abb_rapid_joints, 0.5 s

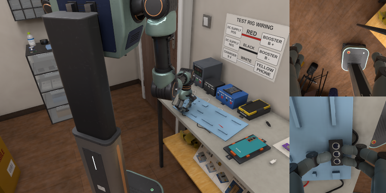R joints -5 2 85 3 -80 -152, 380 -253 14, 0 0 -100, -88 47 0, 17, tips 0 -20 130, 12 15 131, -12 15 131. L joints 27 11 87 11 -114 89, 540 308 251, 0 0 -100, 0 -100 0, 126, tips 0 75 145, 12 -74 147, -12 -74 147. Torso joints 905. Base. Camera -626 -538 775, 74 41 -54, 45 -89 -6
T_ROB_R: MoveAbsJ [-5.0,2.4,85.2,2.5,-80.0,-152.3], vmax, fine, tool0;
T_ROB_R: g_MoveTo 17.1;
T_ROB_R: Set_thumb [0.0,-19.5,129.9];
T_ROB_R: Set_index [11.5,14.6,130.9];
T_ROB_R: Set_middle [-11.5,14.7,130.8];
T_ROB_L: MoveAbsJ [26.5,11.0,87.3,10.8,-113.8,89.4], vmax, fine, tool0;
T_ROB_L: g_MoveTo 126.1;
T_ROB_L: Set_thumb [0.0,75.1,145.4];
T_ROB_L: Set_index [11.5,-74.1,146.5];
T_ROB_L: Set_middle [-11.5,-74.1,146.5];
Set_torso [904.6];
Set_base [0.0,0.0,0.0];

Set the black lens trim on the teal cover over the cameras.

T_ROB_R: MoveAbsJ [-5.6,2.5,88.6,2.7,-82.9,-152.1], vmax, fine, tool0;
T_ROB_R: g_MoveTo 1.9;
T_ROB_R: Set_thumb [0.0,-14.5,127.3];
T_ROB_R: Set_index [11.5,10.6,129.1];
T_ROB_R: Set_middle [-11.5,10.7,129.0];
